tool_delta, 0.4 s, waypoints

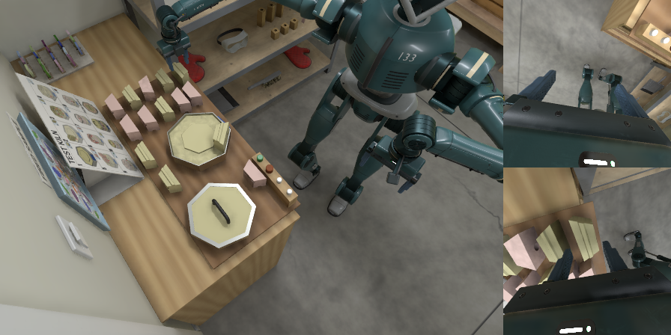R -268 969 952, 1 100 0, 81 0 58, 56. L 366 797 390, 0 100 0, -75 0 66, 110. Base. Camera 1872, 1 89 46, 100 -2 0

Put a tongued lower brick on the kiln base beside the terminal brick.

R508500503500501493500 L500500500 B500500500
